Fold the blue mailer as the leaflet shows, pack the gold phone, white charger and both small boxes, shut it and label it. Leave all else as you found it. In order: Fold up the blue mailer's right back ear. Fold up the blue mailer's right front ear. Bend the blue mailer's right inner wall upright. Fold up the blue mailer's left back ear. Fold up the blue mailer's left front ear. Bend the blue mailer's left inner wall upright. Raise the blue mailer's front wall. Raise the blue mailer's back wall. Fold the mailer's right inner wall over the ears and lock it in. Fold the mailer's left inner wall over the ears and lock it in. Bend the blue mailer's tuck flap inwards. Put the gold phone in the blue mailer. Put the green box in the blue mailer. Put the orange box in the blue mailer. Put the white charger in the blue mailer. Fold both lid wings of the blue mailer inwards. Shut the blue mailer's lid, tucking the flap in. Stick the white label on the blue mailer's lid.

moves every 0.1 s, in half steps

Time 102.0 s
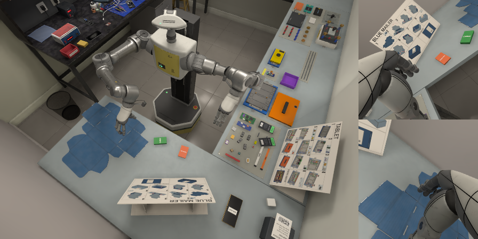C560 R422735369500600500447500415104t509490633i525612635m507613635r489613631e378693457 L558712377500600500553500585104t509510633i525388635m506387635r489387631e621716445

R500498503 L500498503
R499496504 L500496503
R498488503e502492497 L499488504e500490500
R498478503e501484498 L498478503e501480498
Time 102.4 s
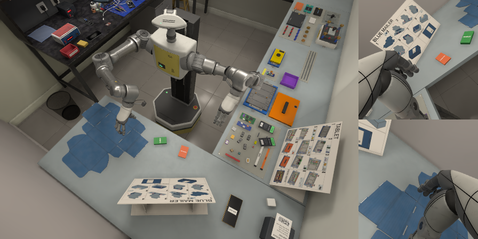C560 R422734369500600500447500415104t509490633i525612635m507613635r489613631e378693457 L558710377500600500553500585104t509510633i525388635m506387635r489387631e621716445

R500470503e504472498 L498468503e500468500
R500464503e504466498 L500462503e500464500
R499452502e504456498 L500452503e498454499
R500444503e504452498 L499444504e498450496
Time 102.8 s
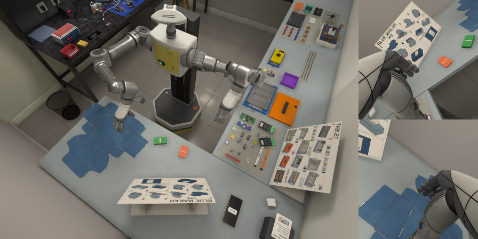C560 R422726369500600500447500415104t509490633i525612635m507613635r489613631e378685457 L558702377500600500553500585104t509510633i525388635m506387635r489387631e621708445

R499444504e504452498 L499444504e498448496
R499444504e504452498 L499446504e500450497
R498452503e504456498 L500452503e500452500
R500458503e504462498 L499456502e498458499
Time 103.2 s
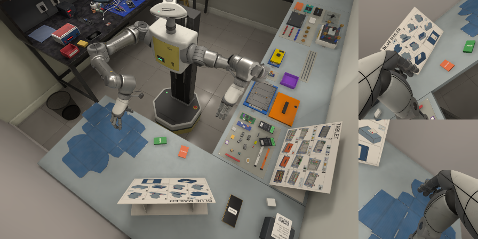C560 R422716369500600500447500415104t509490633i525612635m507613635r489613631e379675457 L558692377500600500553500585104t509510633i525388635m506387635r489387631e621698444

R500464503e502466497 L499462502e500462500
R500456503e502460497 L499456504e498458499
R500450503e504454498 L499452504e500452500
R499452504e504456498 L499452504e500454500
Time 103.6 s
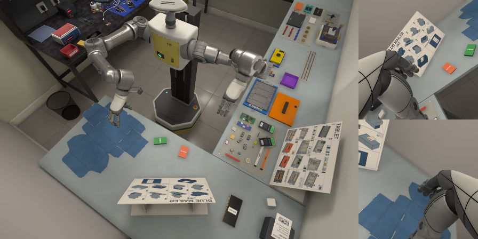C560 R422707369500600500447500415104t509490633i525612635m507613635r489613631e379667457 L558683377500600500553500585104t509510633i525388635m506387635r489387631e621690444

R499458504e504462498 L499456504e498458499
R499466502e502468497 L500464503e500464500
R499460502e502464497 L499460502e500460500
R500454503e502458497 L499454502e500454500
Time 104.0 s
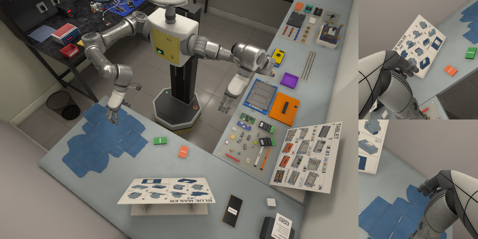C560 R422699369500600500447500415104t509490633i525612635m507613635r489613631e379659457 L558675376500600500553500585104t509510633i525388635m506387635r489387631e621682444

R499446504e504450498 L499446504e498448499
R499450504e504454498 L499452507e500454500
R499452504e504458498 L499454504e500454500
R500458503e504462498 L500458503e498458499
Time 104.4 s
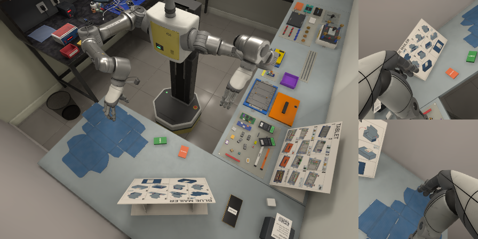C560 R422689369500600500447500415104t509490633i525612635m507613635r489613631e379649457 L558666377500600500553500585104t509510633i525388635m506387635r489387631e621672445

R499460502e502464497 L499458502e498460499
R498458503e502460497 L499456504e498458499
R499454504e502456497 L499452504e500452500
R499448504e504452498 L499448504e500450500
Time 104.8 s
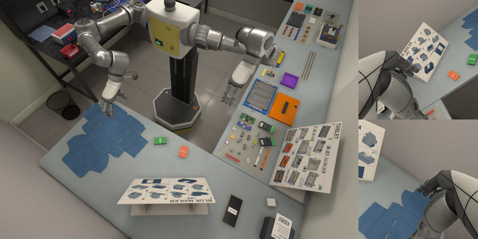C560 R422681369500600500447500415104t509490633i525612635m507613635r489613631e378640457 L558657377500600500553500585104t509510633i525388635m506387635r489387631e621664444

R499452504e505456497 L499452504e500452500
R499456504e504460498 L499456504e500456500
R500462503e504464498 L499460504e500460500
R500464503e504466495 L498464503e498464499
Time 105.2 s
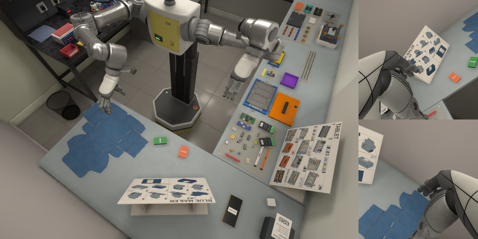C560 R422672369500600500447500415104t509490633i525612635m507613635r489613631e379632457 L558648377500600500553500585104t509510633i525388635m506387635r489387631e621655445

R500468503e502468497 L499468502e500464503
R499476504e502476497 L500476503e500472503
hold
hold
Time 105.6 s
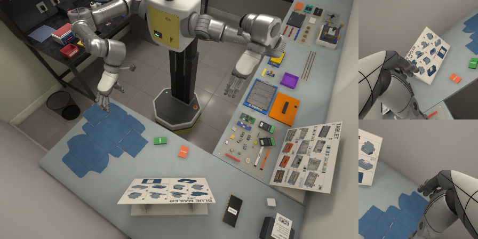C560 R422669369500600500447500415104t509490633i525612635m507613635r489613631e378627457 L558645377500600500553500585104t509510633i525388635m506387635r489387631e621650445

hold
hold
hold
hold
B504500500
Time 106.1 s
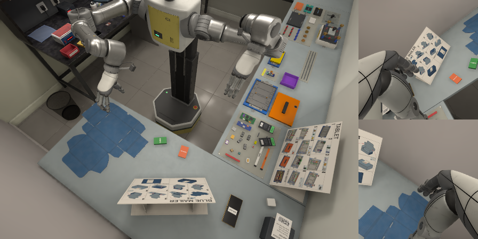C560 R422669369500600500447500415104t509490633i525612635m507613635r489613631e378627457 L558645377500600500553500585104t509510633i525388635m506387635r489387631e621650445

B514500498
B526499497
B537499495
B545498495
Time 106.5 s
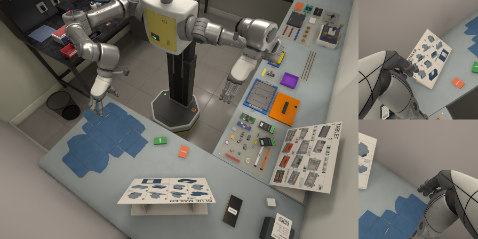C560 R417668363500600500446500416104t509490633i525612635m507613635r489613631e373627451 L553645369500600500554500584104t509510633i525388635m506387635r489387631e615649436

B550498494
B550498494
B546499494
B538499496
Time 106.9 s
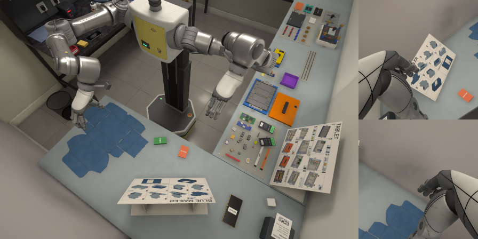C560 R400669345500600500445500417104t509490633i525612635m507613635r489613631e360627436 L536645348500600501556499583104t509510633i525388635m506387635r489387631e603650418

B527499497
B514499498
hold
hold
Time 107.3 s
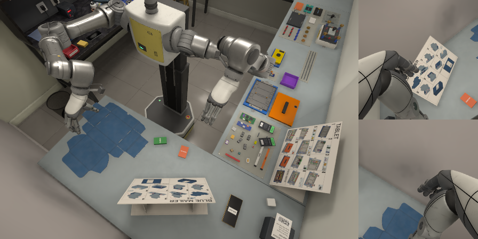C560 R397669341500600500444500417104t509490633i525612635m507613635r489613631e355626431 L533645345500600500556500583104t509510633i525388635m506387635r489387631e598650411

hold
hold
hold
hold
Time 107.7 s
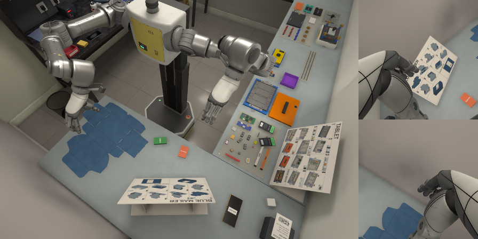C560 R397669341500600500444500417104t509490633i525612635m507613635r489613631e356627431 L533645344500600500556500583104t509510633i525388635m506387635r489387631e598650411

hold
hold
L501496508
hold
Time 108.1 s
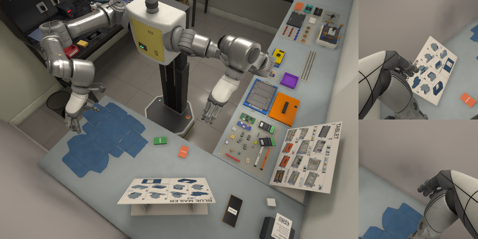C560 R397669342500600500444500417104t509490633i525612635m507613635r489613631e356627431 L533645345500600500556500583104t509510633i525388635m506387635r489387631e598650411

L499498502
R500502503500500497500
R507504508501502493500
R515508514503502487500
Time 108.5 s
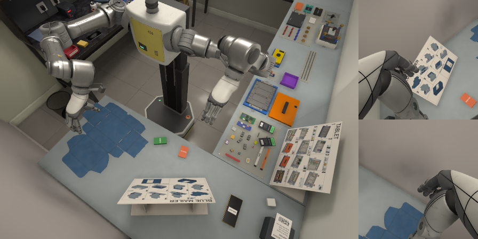C560 R398669342503600501444502417104t509490633i525612635m507613635r489613631e355627431 L533645345500600500556500583104t509510633i525388635m506387635r489387631e598650411

R521514519504502478500e496512499
R528518522506504469500e490518503
R536518526508508463500e489522504
R544520532510510457500e486534505
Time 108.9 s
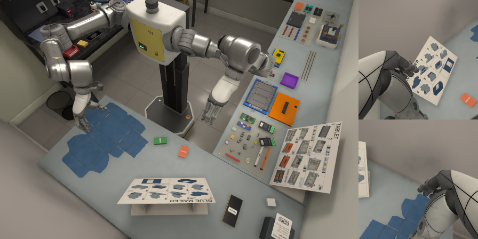C560 R405673346525597505443519420104t509490633i525612635m507613635r489613631e353631432 L533645345500600500556500583104t509510633i525388635m506387635r489387631e598650411

R550516537512512449500e482536506
R555508540516514441500e480540510
R555500543519518436500e479544511
R554490548524522430500e476554514
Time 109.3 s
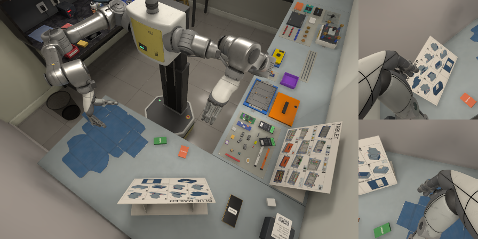C560 R418674354562578510448550431104t509490633i525612635m507613635r489613631e348638435 L533645345500600500556500583104t509510633i525388635m506387635r489387631e598650411

R553476549531524425500e474556517
R547462547536528419500e473560522
R537446544541530415500e473560525
R522434540549532411500e471572533
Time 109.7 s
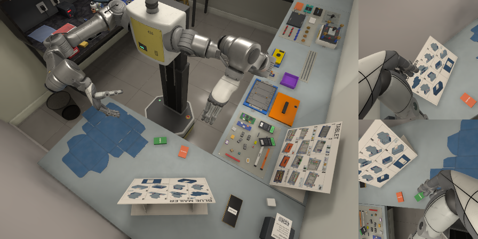C560 R428666362592537509471583453104t509490633i525612635m507613635r489613631e342649440 L533645345500600500556500583104t509510633i525388635m506387635r489387631e598650411

R501422534556532409500e473570535
R479414527563532407500e474574540
R456410517568530406500e475574544
R457412510568520406500e488574534
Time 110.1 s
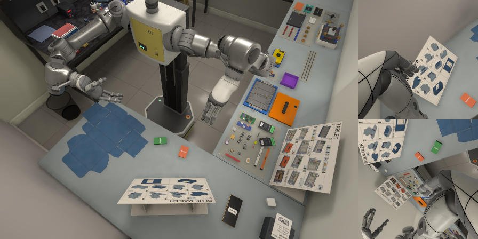C560 R424644366594468484532595500104t509490633i525612635m507613635r489613631e336663448 L533645345500600500556500583104t509510633i525388635m506387635r489387631e598650411

R472418503560506407500e505572519
R477426494553498407500e517570508
R468438480554496408500e523572506
R456456465556496409500e529572502
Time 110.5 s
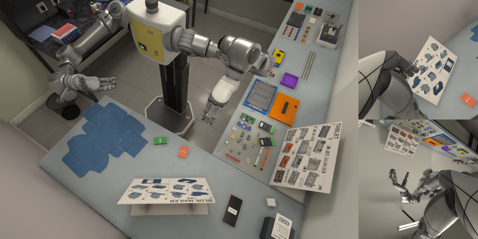C560 R417629362560429463580551531104t509490633i525612635m507613635r489613631e337676452 L533645345500600500556500583104t509510633i525388635m506387635r489387631e598650411

R449476452559494412500e533570500
R444502441562494414500e536570503
R445530434568490416500e538568504
R453558430570488420500e539566505
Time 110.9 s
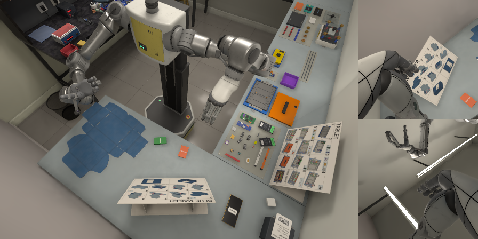C560 R405629350524427435590491543104t509490633i525612635m507613635r489613631e343689453 L533645345500600500556500583104t509510633i525388635m506387635r489387631e598650411

R448588421575492430500e531560512
R407622407584512451500e506544528
R362656407592526473500e481526544
R341678431596526484500e469514552
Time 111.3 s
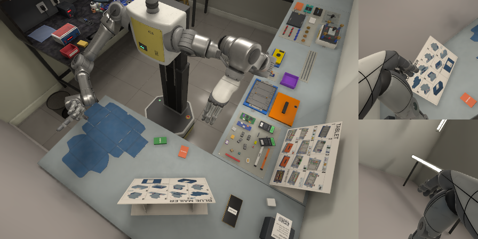C560 R382660328496478403578438511104t509490633i525612635m507613635r489613631e344697458 L533645345500600500556500583104t509510633i525388635m506387635r489387631e598650411

R349686466595520486500e469512552
R369688499594514484500e471510553
R389682528589510483500e473510550
R410672554585504483500e476508550
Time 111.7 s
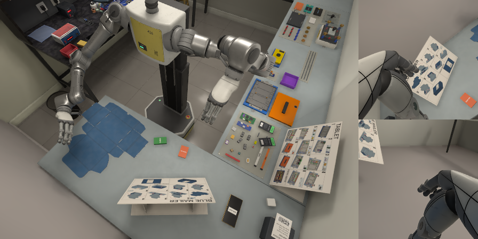C560 R359695327488533406570436469104t509490633i525612635m507613635r489613631e338699469 L533645345500600500556500583104t509510633i525388635m506387635r489387631e598650411

R430654577579498480500e479506547
R447634591572494480500e480502542
R459616598566492478500e481498541
R473596603558490477500e480494535
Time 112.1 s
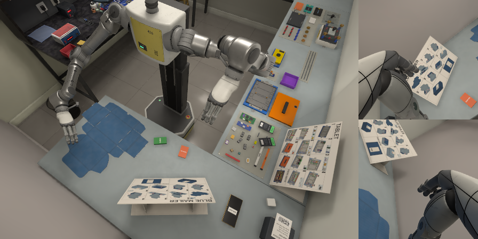C560 R347729348501578438563451440104t509490633i525612635m507613635r489613631e333700479 L533645345500600500556500583104t509510633i525388635m506387635r489387631e598650411

R483576603553488478500e483494532
R476558598547488486500e484492530
R461542592541490494500e483488525
R452530584534492499500e483484522
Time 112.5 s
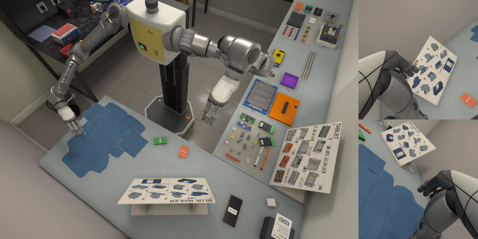C560 R342741368512593465564465431104t509490633i525612635m507613635r489613631e330699487 L533645345500600500556500583104t509510633i525388635m506387635r489387631e598650411

R454522575530492501500e485484519
R461516566526494500500e489488514
R470510555521494499500e491490511
R477506543516496500500e494492508
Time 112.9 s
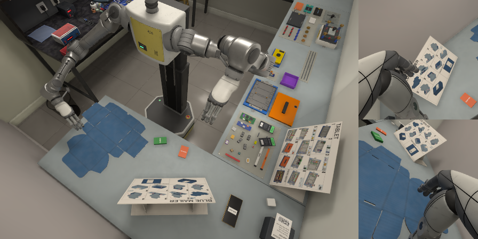C560 R336744380514597480567475430104t509490633i525612635m507613635r489613631e327697491 L533645345500600500556500583104t509510633i525388635m506387635r489387631e598650411

R483504532510498500500
R490502520507498501500
hold
hold
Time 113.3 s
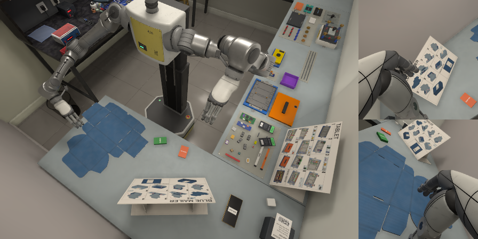C560 R333745385514598485568479429104t509490633i525612635m506613635r489613631e326696493 L533645345500600500556500583104t509510633i525388635m506387635r489387631e598650411

R500498503
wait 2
L499500504
L499508502502502501500
L497518498502506501500e497512495
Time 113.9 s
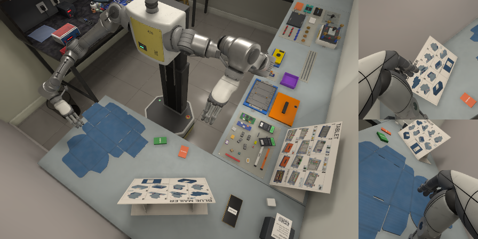C560 R333745385514598485568480429104t509490633i525612635m506613635r489613631e326695493 L533646345500600501556500583104t509510633i525388635m506387635r489387631e598650412

L495530493504510501500e496518492
L492542491506514502500e493530487
L487556487508518503500e491536485
L480566487508522506500e488544483
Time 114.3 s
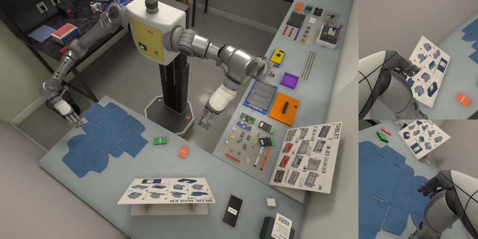C560 R333745385514598485568480429104t509490633i525612635m506613635r489613631e326696493 L531654342499600505564497577104t509510633i525388635m506387635r489387631e597656409

L473576486508526509500e487550485
L461586488510530510500e480560477
L449596488510534510500e474566472
L432602490507540513500e466568466
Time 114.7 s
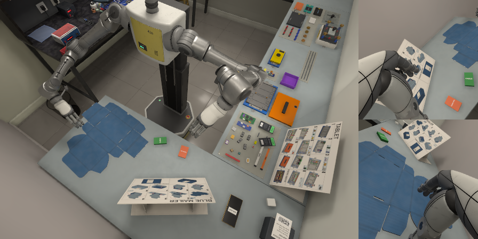C560 R333745385514598485568480429104t509490633i525612635m507613635r489613631e326695493 L525669340495599512577496564104t509510633i525388635m506387635r489387631e593668405

L414606493506544515500e456570458
L399608500505546517500e449574455
L382608504504546518500e438574449
L366606512504546518500e428574446
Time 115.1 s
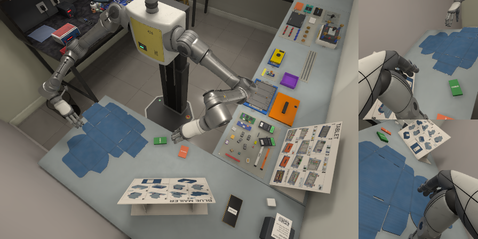C560 R333745385514598485568480429104t509490633i525612635m506613635r489613631e326695493 L504695338489597521594503533104t509510633i525388635m506387635r489387631e583682396

L351598515502544520500e416572442
L338590518501540518500e406564439
L328582522500534516500e395556436
L320574532499530512500e387546434
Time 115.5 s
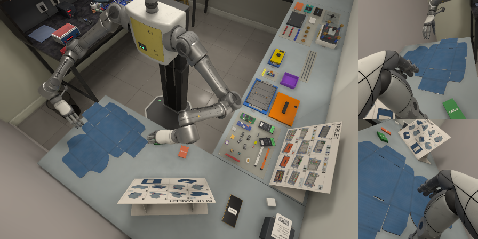C560 R333745385514598485568480429104t509490633i525612635m506613635r489613631e326695493 L471714342485595527599514505104t509510633i525388635m506387635r489387631e565695384

L318564541494528508500e381538438
L322556549491530505500e377526439
L329548559488530503500e375514445
L341542566486530502500e379504451
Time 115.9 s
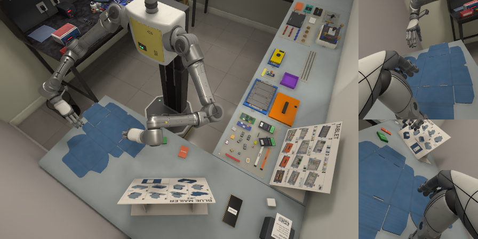C560 R333745385514598485568480429104t509490633i525612635m506613635r489613631e326695493 L435727351489596527597516483104t509510633i525388635m506387635r489387631e540700371

L358536571483530502500e384494457
L372532573482530501500e389488464
L389526571480528500500e395482469
L407524564480526500500e406478474
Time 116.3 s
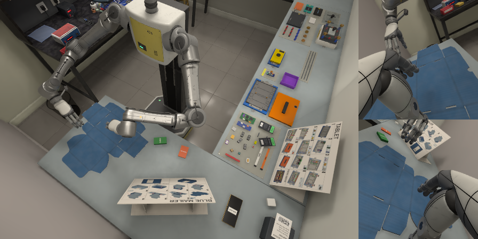C560 R333745385514598485568480429104t509490633i525612635m506613635r489613631e326695493 L408734365495598517591512460104t509510633i525388635m506387635r489387631e517697363

L424522558483524499500e416478480
L441518550483520499500e427478486
L452516541486516499500e439480490
L465512531487514500500e452482493
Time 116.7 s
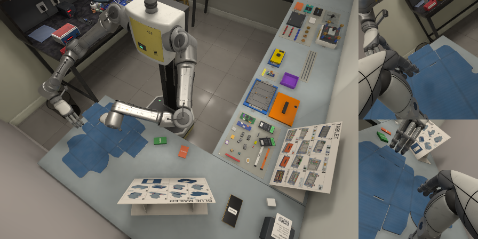C560 R333745385514598485568479429104t509490633i525612635m506613635r489613631e326695493 L395739375499600506584504446104t509510633i525388635m506387635r489387631e503693360

L477510523490512500500e465488496
L488506516e478492498
L495500509497502500500
L502498501499500502500
